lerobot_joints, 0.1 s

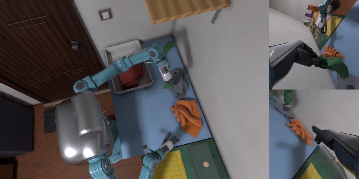R joints 31 59 -22 135 33 -62 40, 520 -242 903, 36 10 -93, 89 24 38, 0, tips 64 96 80, 23 81 105, 5 85 111. L joints 100 18 -37 66 84 -92 -55, 633 97 1122, 37 -11 -92, 4 99 -10, 0, tips 17 -38 125, 22 -52 126, 7 -50 126. Torso joints 208. Base. Camera 358 -256 2044, 5 37 -93, 95 -32 -7
{"right_j1.pos": 31.5, "right_j2.pos": 59.4, "right_j3.pos": -22.0, "right_j4.pos": 135.1, "right_j5.pos": 32.6, "right_j6.pos": -61.9, "right_j7.pos": 40.1, "right_grip.pos": 0, "right_thumb_x.pos": 64.1, "right_thumb_y.pos": 95.9, "right_thumb_z.pos": 80.1, "right_index_x.pos": 23.5, "right_index_y.pos": 80.7, "right_index_z.pos": 105.0, "right_middle_x.pos": 4.5, "right_middle_y.pos": 84.5, "right_middle_z.pos": 111.3, "left_j1.pos": 99.7, "left_j2.pos": 17.9, "left_j3.pos": -37.2, "left_j4.pos": 65.6, "left_j5.pos": 84.0, "left_j6.pos": -92.3, "left_j7.pos": -54.7, "left_grip.pos": 0, "left_thumb_x.pos": 17.2, "left_thumb_y.pos": -38.3, "left_thumb_z.pos": 125.4, "left_index_x.pos": 21.8, "left_index_y.pos": -52.0, "left_index_z.pos": 125.9, "left_middle_x.pos": 7.1, "left_middle_y.pos": -49.6, "left_middle_z.pos": 126.4, "t1.pos": 208.4, "forward.pos": 0.0, "left.pos": 0.0, "turn_left.pos": 0.0}

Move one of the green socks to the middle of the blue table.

{"right_j1.pos": 31.5, "right_j2.pos": 59.4, "right_j3.pos": -21.9, "right_j4.pos": 135.1, "right_j5.pos": 32.6, "right_j6.pos": -61.9, "right_j7.pos": 40.2, "right_grip.pos": 0, "right_thumb_x.pos": 64.1, "right_thumb_y.pos": 95.9, "right_thumb_z.pos": 80.1, "right_index_x.pos": 23.5, "right_index_y.pos": 80.6, "right_index_z.pos": 104.9, "right_middle_x.pos": 4.5, "right_middle_y.pos": 84.6, "right_middle_z.pos": 111.3, "left_j1.pos": 99.7, "left_j2.pos": 17.9, "left_j3.pos": -37.2, "left_j4.pos": 65.6, "left_j5.pos": 84.0, "left_j6.pos": -92.3, "left_j7.pos": -54.7, "left_grip.pos": 0, "left_thumb_x.pos": 18.2, "left_thumb_y.pos": -68.4, "left_thumb_z.pos": 112.3, "left_index_x.pos": 19.3, "left_index_y.pos": -34.5, "left_index_z.pos": 117.8, "left_middle_x.pos": 5.1, "left_middle_y.pos": -38.8, "left_middle_z.pos": 120.9, "t1.pos": 208.4, "forward.pos": -0.1, "left.pos": 0.0, "turn_left.pos": 0.0}
